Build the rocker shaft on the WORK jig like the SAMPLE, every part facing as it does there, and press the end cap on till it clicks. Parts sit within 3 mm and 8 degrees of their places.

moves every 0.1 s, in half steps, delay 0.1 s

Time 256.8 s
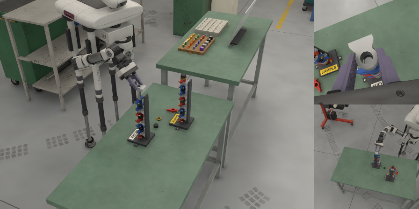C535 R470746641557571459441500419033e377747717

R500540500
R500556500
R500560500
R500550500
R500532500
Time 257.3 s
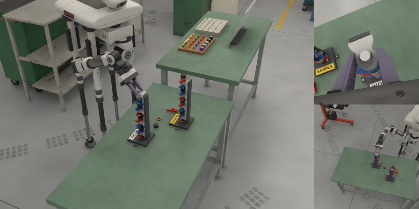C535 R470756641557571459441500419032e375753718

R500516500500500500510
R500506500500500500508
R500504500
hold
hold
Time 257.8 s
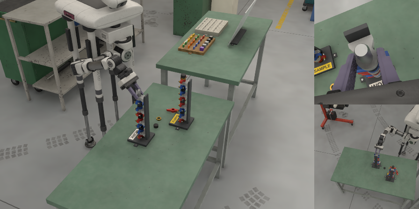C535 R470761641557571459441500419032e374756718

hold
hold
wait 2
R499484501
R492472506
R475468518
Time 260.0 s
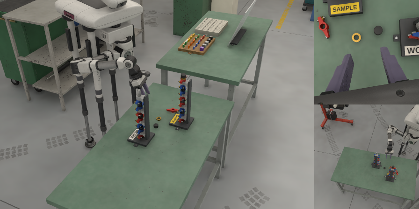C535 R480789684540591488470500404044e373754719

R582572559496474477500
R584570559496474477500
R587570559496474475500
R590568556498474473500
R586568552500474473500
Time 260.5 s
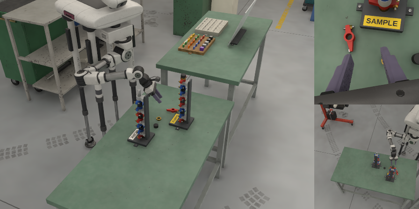C535 R501807699558581496493500400044e378772714

R580568546500476476500
R564566534501484482500
R549562521500490489500
R532550510
R520536505
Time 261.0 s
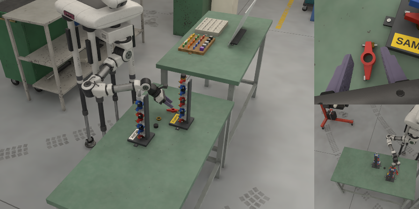C535 R518823708570571506509500400044e386790712

R508520500
hold
hold
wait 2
R503510503
R507522504500502500500
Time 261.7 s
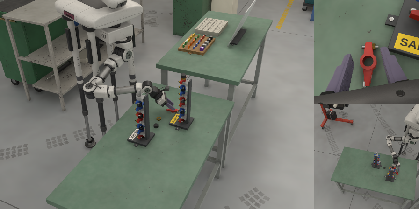C535 R520827708570571506508500400044e389793712

R506528503
R503526500500500500460
R500518500500500500460
R500510500500500500460
hold
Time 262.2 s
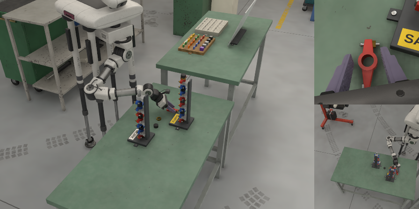C535 R521832709570571506508500400044e389796713

hold
R500500500500500500471
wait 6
R500484500
R499466499
R498442496500504500500
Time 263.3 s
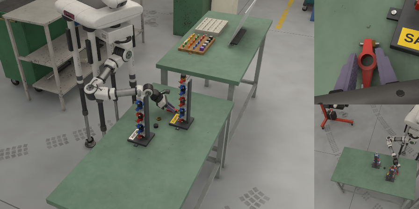C535 R521832709570571506508500400029e389796713

R494428492500508500500
R488420481500518500500
R479420470500528500500
R473422461501536499500
R471424457499540499500
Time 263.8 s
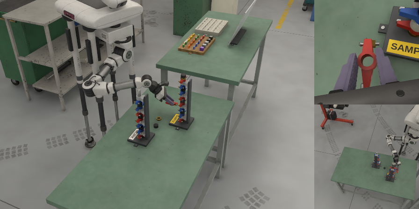C535 R518815705570571498496500400029e388787710

R470424456500540500500
R470424456500540500500
R469424455500540500500
R470424453500540500500
R468422452500540500500
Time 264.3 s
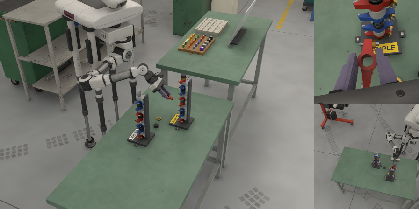C535 R511796694565571474462501407029e385777710

R467422450500540500500
R465420449499540499500
R465420446500540500500
R462418441499540501500
R459416438499540501500
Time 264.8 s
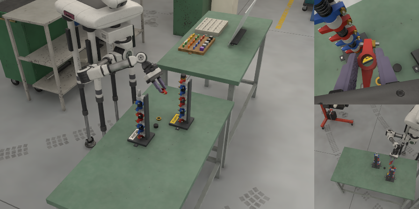C535 R502776681553571453433501426029e385762709

R456418432500540500500
R455422431500538500500
R457432438500538500500
R460442449497540500500
R463454460497540500500
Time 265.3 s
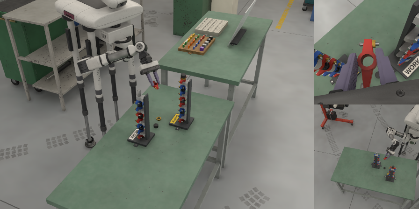C535 R491757665533572439412500453029e388746709

R468462467499540501500
R469468474500540500500
R471470478500540500500e525462499
R471474481500540500500e525466499
R473476485500540500500e531464499
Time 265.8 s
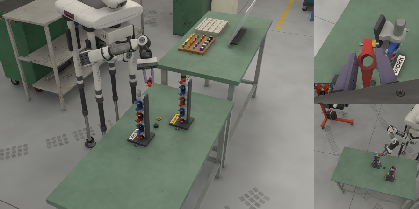C535 R483747656510571430401500486029e393735710

R474476490499540501500
R475478488500538500500
R472486477500532500500
R466496463500526500500
R464506453499518501500
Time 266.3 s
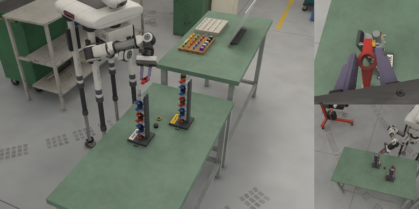C535 R476742652487571431402500518029e399727710

R465512449500510500500
R473512456500504500500
R482508467
R492504482
hold
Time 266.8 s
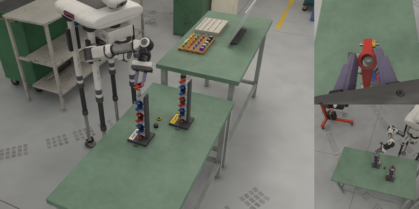C535 R468744642480571433404499527029e398728709

hold
hold
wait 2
R500504497
R501510493
R501514493
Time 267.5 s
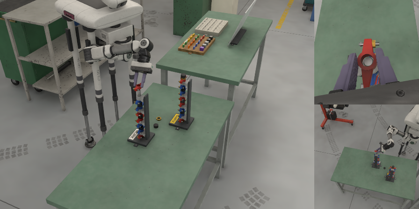C535 R468745640480571432404499527029e398728709

R503514497
R500512500
R500514500
R499524501
R500536500
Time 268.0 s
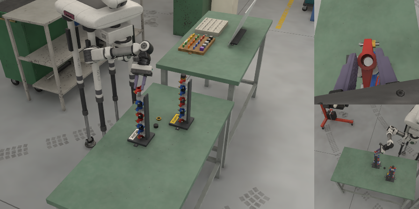C535 R468749640480571432404499527029e398730709

R500538500
R500532500
R500520500
R500510500500500500510
R500504500500500500508
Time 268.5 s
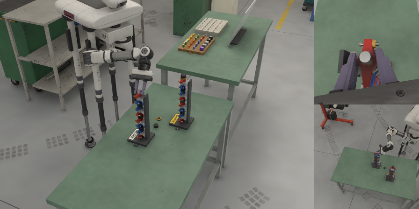C535 R468756640480571432404499527029e396734708

hold
R500502500
hold
hold
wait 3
R500486503
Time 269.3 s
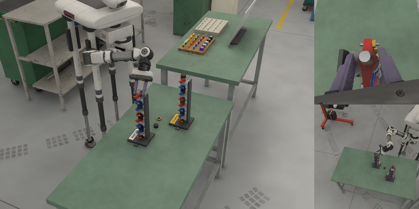C535 R468757640480571432404499527037e396734708

R502472507
R507468525
R512476543500500500510
R517486562
R520494570
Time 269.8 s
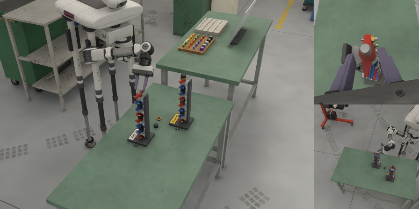C535 R470751646481571432404500527037e397731709

R518504566501496501500
R516516556503488500500
R517536546504478498500
R521554542507472498500
R529572530510466498500
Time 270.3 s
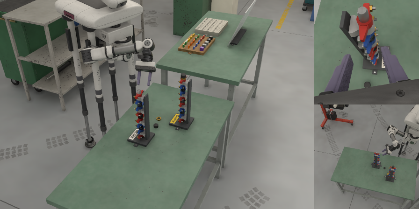C535 R475755660488572432401500517047e395731710

R538584521511462500500
R546594507514462499500e492570482
R551600498514462502500
R553604492514462502500
R551604495510462501500
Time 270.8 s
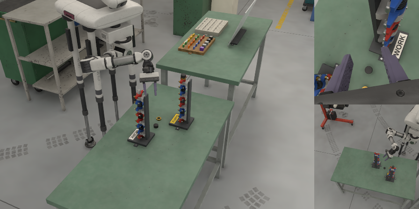C535 R485778664509579440401499485047e392746707

R541600508506462500500
R532598527501460499500
R522592547497460497500
R512588560491462495500
R504582572488464492500
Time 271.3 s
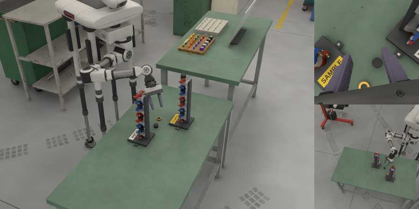C535 R494802670528580448412500453047e389762706

R499576578487466491500
R496566575488470492500
R497558562491476492500
R503558535494486495500
R509560511496492496500
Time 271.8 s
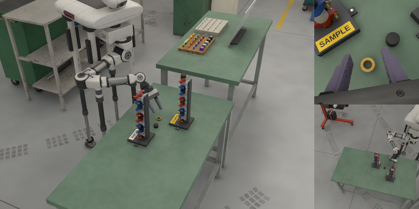C535 R494819687547572449427500432047e377778716

R511552497e504530504
R508536494
R504518496
hold
hold
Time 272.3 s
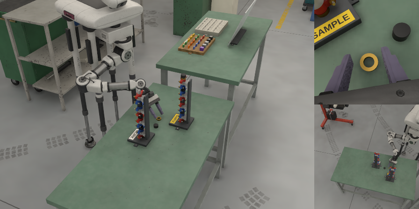C535 R496829687549571449428500430047e377785718

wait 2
R501510499
R503520500
R503524500
R501520499500500500460
R500512497500500500460
